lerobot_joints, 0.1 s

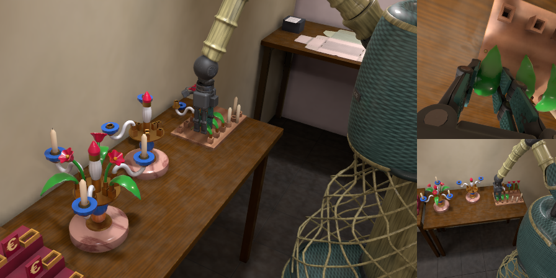R joints 129 5 12 110 -28 -25 58, 678 -147 63, -3 2 -100, -46 -89 0, 32. Torso joints 663. Base. Camera 726 1263 885, -4 -85 -53, -100 0 8
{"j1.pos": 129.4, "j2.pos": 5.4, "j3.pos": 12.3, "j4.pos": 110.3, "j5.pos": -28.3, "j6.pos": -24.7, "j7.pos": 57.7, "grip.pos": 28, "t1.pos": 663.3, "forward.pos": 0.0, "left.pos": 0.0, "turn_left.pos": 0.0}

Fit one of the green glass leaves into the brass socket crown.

{"j1.pos": 129.9, "j2.pos": 5.5, "j3.pos": 12.4, "j4.pos": 110.5, "j5.pos": -28.2, "j6.pos": -25.1, "j7.pos": 57.6, "grip.pos": 1, "t1.pos": 663.4, "forward.pos": 0.0, "left.pos": 0.0, "turn_left.pos": 0.0}
